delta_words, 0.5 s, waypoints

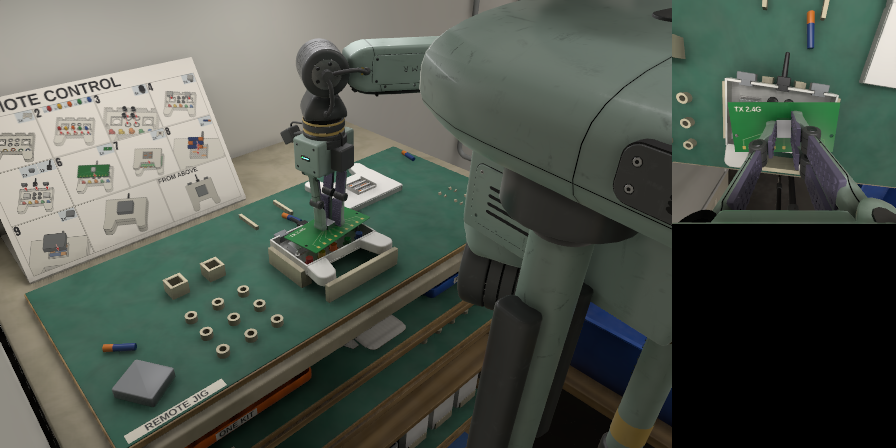R -22 463 760, 0 100 0, 65 0 76, 17. Base. Camera 551, -1 53 85, 100 1 0

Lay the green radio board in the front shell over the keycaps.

R left 8 down 1 near 4 cw 8 close 6 B500500500
